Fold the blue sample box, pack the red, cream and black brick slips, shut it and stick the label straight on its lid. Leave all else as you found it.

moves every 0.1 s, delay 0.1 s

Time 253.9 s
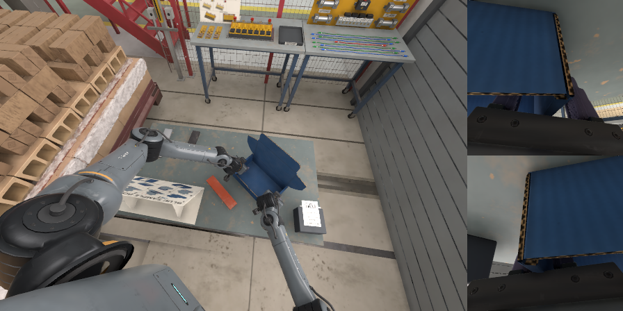C562 R561718304542586529434507575022e556641205 L518717353530586542435486575062e431615323 E541562

hold
hold
hold
R502505499500500495500 L499486499
R503500500499500491500 L499461499e487482510
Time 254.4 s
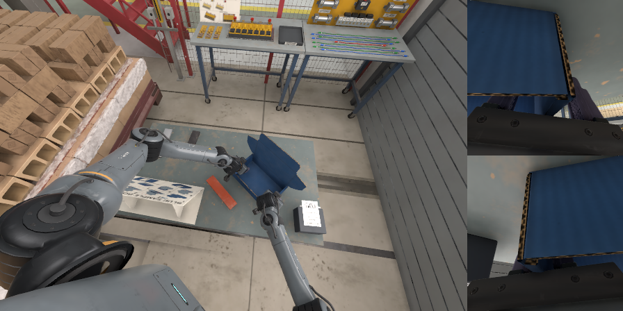C562 R561718304543586528434509575022e556641206 L518715352530586542435486575068e430614324 E541562

R503500501499499490500 L495447497500505503500e483474514
R502504501 L490449488499513508500e484473513
R502508499 L483464477498523514500
R501510499 L477482470498531519500
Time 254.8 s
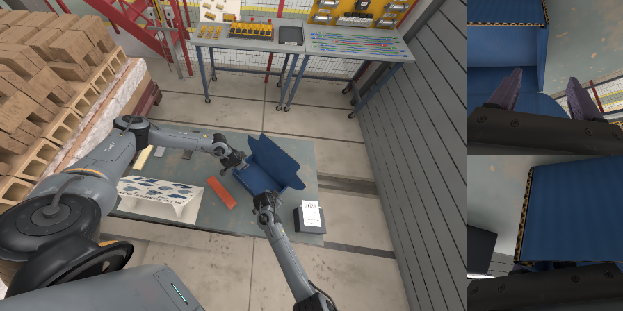C562 R561717305549583528434514574022e557640208 L514694347528589535453481586068e423603329 E541562

R501512499 L473496466498535522500
R501513499 L471501465498536523500
R502514499 L470502465498537524500
R502515499 L470501466497537524500e518495505
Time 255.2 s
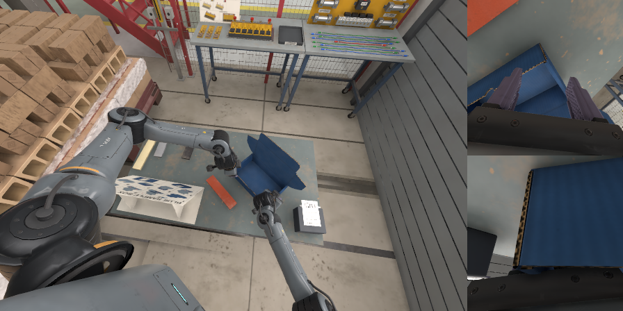C562 R561718305548583528434514574022e556640208 L502693332512597522512476596068e425599331 E541562

R502516499 L470501467497537523500e523494505
R502517499 L470502467498536523500e531488508
L472512470498533521500e540487507
L478527479498526517500e543493502
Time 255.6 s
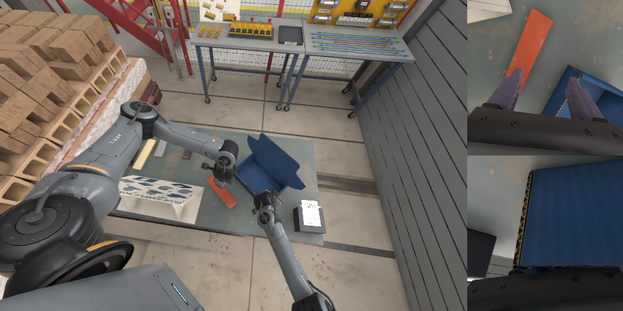C562 R561718305547584527433513573022e556640208 L491694319493598518560490579068e433596333 E541562

L485529487499516511500e535499498
L493514495500507505500
hold
R503516499
